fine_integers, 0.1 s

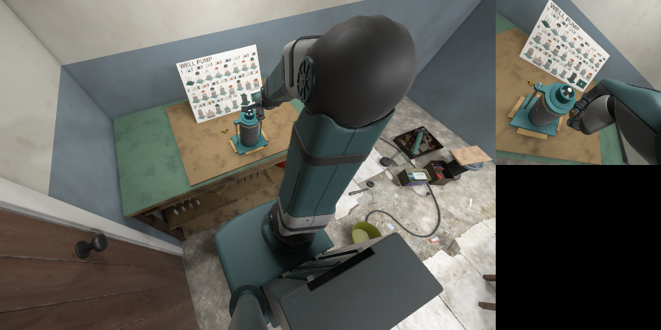R 482 -126 244, 0 0 -100, 95 -32 0, 7, tips 16 34 124, 21 55 126, 4 56 126. Base. Head -24 60. Camera 0 145 797, 46 -21 -86, -41 -91 0
48188,-12550,24427,-25498,-18294,-1,692,1576,3378,12430,2078,5509,12577,376,5632,12603,0,0,0,-4254,10420

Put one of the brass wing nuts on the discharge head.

52361,-15706,25087,-25773,-17913,-6,0,1511,4110,12220,2069,5201,12450,428,5233,12434,11,0,0,-4253,10411
